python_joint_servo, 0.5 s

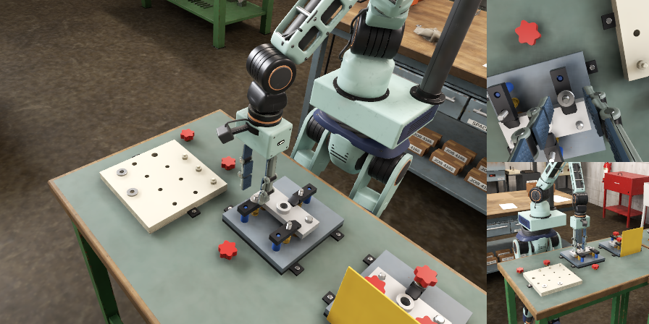R joints -35 30 -36 117 27 40 -17, 453 39 967, 0 -1 -100, -1 -100 1, 46. Torso joints 423. Base. Camera 907 434 1543, -55 -53 -65, -73 68 7
arm.servo_j([-0.615, 0.531, -0.622, 2.051, 0.467, 0.697, -0.296])
arm.gripper.move(0.046)
torso.move(0.423)
base.move(0.000, 0.000, 0.000)

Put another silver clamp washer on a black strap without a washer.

arm.servo_j([-0.417, 0.638, -0.629, 1.844, 0.492, 0.818, -0.451])
torso.move(0.424)
